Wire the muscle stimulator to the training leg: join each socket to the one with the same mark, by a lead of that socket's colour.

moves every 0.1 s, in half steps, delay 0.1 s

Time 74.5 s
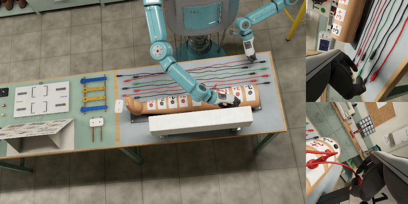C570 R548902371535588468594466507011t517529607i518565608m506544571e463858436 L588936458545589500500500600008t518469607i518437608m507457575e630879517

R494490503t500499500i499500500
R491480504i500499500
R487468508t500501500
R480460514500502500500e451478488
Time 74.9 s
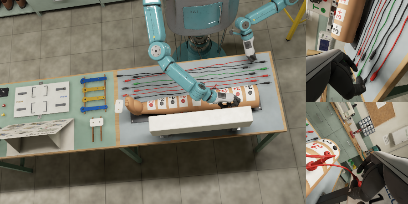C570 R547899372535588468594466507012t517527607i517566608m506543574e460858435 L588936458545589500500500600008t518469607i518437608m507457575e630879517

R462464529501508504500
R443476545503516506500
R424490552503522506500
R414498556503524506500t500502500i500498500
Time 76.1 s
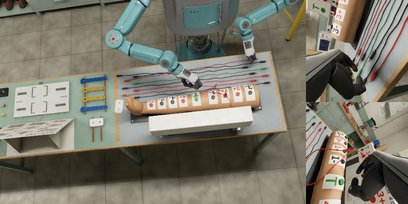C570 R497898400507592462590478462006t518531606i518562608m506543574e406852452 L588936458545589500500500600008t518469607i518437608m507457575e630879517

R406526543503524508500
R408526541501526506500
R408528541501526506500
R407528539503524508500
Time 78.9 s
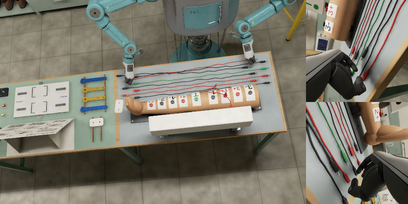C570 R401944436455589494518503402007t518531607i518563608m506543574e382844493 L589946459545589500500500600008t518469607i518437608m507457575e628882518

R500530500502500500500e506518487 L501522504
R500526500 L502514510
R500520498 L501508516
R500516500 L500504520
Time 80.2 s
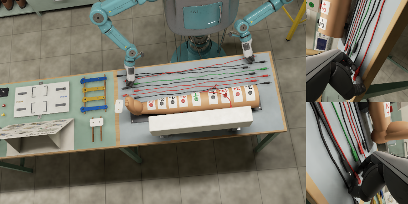C570 R401951435455589495518503402007t517531606i518562607m506543574e383849490 L589951464545589500500500600008t517469606i518437607m507457575e628882522

hold
Ri500496501 Li500504500
Rt500502500i500496501 Li500504501
Rt500497500i500500501 Lt501500501i500499501
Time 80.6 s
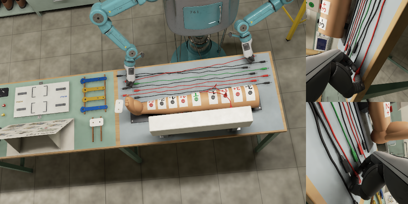C570 R401951435455589494518503402001t517535607i518560607m506543574e383849490 L589951464545589500500500600002t517465606i518440607m507457575e628882522

Rt500499499i500499500 Lt501502500i500501500m500500499
Rt501502497i501497498m500500497 Lt501499498i501502498m500500497
Rt501505497i501494498 Lt501498498i501504498
R499506504i501495498m500500497 Lm500500497
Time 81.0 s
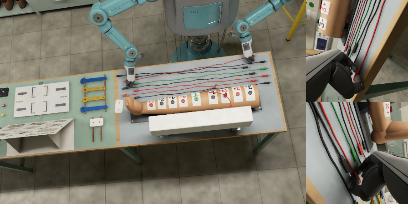C570 R401951435455589494518503402002t517534606i518559607m507543573e383849490 L589951464545589500500500600002t517465606i518440607m507456574e628882522

Rm500500497 Lt500496499i500504500m500500497
Rm500500497 Lm500500497
Rm500500497 Lm500500497
R499504504t501504499i501495499m500500497 L500502502t501495498i501505499m500500497
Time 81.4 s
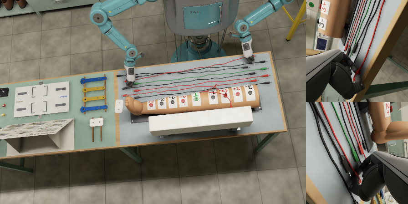C570 R401951435455589494518503402001t518535605i519558606m507543569e383849490 L589951464545589500500500600001t517465605i518442607m507456570e628882522

R501496504m500500497 L500494502i501505498m500500497
R503488504t500505498m500500497 L498486500t501494498m500500497
R502474502m500500497 L496472499t501495498m500500497
R508462499t500503499i500497499m500501498 L493462497498500500500t500497499i500503499e509492492
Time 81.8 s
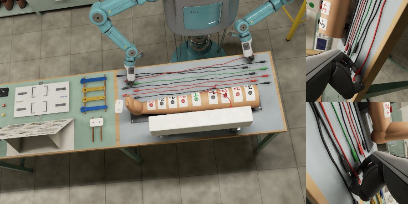C570 R401950436455589495518503402001t518535606i519558607m507543566e383848490 L588950464545589500500500600000t517465606i519442607m507456566e628882522

R517454495500494500500i500498499 L493452483493492507500t500498499i500502499m500499499
R531448490502486500500m500501501 L490446467487486517500m500499500
R542444482502480500500 L487452460482482524500m500499501
R551444477500476498500m500500502 L486460458480480524500
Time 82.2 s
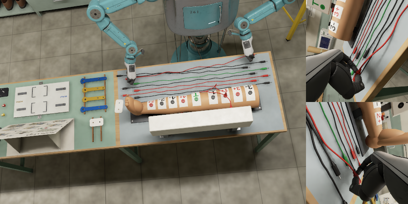C570 R405941435455589493522504403001t518535606i518558608m507544564e381842492 L587940460540592498495505600001t517465606i518442607m507456564e629880520

R556446474500474498500 L485466460478480524500
R558446471500474498500 L483470462478480524500
R558446469500474498500 L482472467478480524500
R558448469502474498500 L480470469478480522500
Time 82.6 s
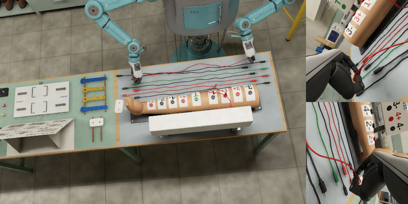C570 R416929429458590485540504408001t518535606i518558608m507544566e381838492 L583933451524596488478518596001t517465606i518442607m507455565e628882520

R560450469502474498500 L481470471478480522500
R561452467500474498500 L481472471478480522500e482516499
R561452465500474498500 L481472471478480522500
R560454463500474498500 L481470471478480522500
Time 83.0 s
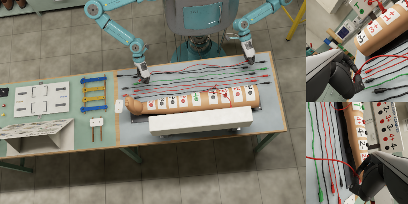C570 R429918422463590478557503418001t518535606i518558608m507544566e381838490 L578927445510596475460527588001t517465606i518442607m507455565e624885520

R560456463500472498500 L483470473478480524500
R560456463502472498500 L483470473478480524500
R560458461502474498500 L485470472478480524500
R560460459500474498500 L485470472480480524500
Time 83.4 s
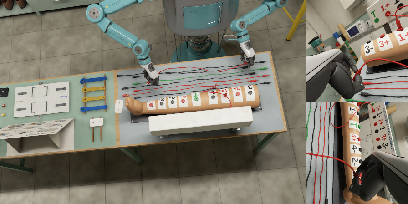C570 R444907413470591471574503432001t518535606i518558608m507544566e384842482 L573919437498591458441533574001t517465606i518442607m507455565e617891521

R562462459500472498500e521510449 L485470472480482524500
R562462459500472498500e525504445 L485468474478482522500
R561462457500474498500e529506444 L485468474478480522500
R559464457502474500500 L484468476478480524500
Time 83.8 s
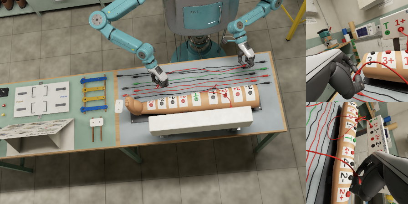C570 R458899404477591466586502449001t518535606i518558608m507544566e389844470 L570912431490582443426531559001t517465606i518442607m507455565e609895520

R559464455502472498500 L484468476478480524500e464518490
R561466453500472498500i500497499 L484470478480480524500
R560466451500472498500 L484470478480480524500
R560468451500470498500t500504498i501496498m500500499 L484470478478480524500
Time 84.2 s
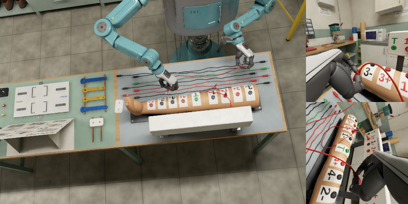C570 R469892395484592463593502464001t518535606i518558608m507544566e395844461 L566906426486571431414526544001t517465606i518442607m507455565e603898518

R558468451500470498500t500505498i501495497m500500498 L484472478478482524500
R556470451500472498500 L484474480478482524500
R552472450500472498500t501506497i501494496m500501498 L486478478478480524500
R548478451500472498500i501494497 L486484476480480522500
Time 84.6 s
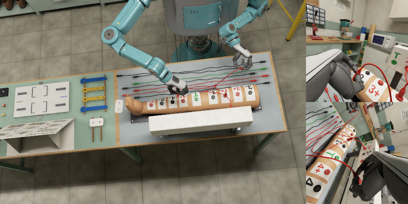C570 R484885384495592461599500488001t517535606i518558608m507544564e408844447 L563899420485554417404514526001t517465606i518442607m507455565e590902516

R537486455500474500500 L488494476480480522500e464508482
R526494461500478500500 L492500477480482522500e480504477
R512498476500486500500 L496502487486490515500e493502483
Le499500494
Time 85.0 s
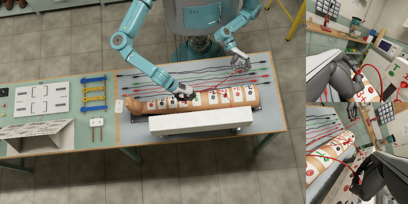C570 R491882375502592461600500506001t518535606i518557608m507545563e418844440 L561897415490540409401501511001t517465606i518442607m507455565e585903512

Rt500505498 L500500500
Rt500503499i501496498
Ri500497499m500499501
Rm500499502
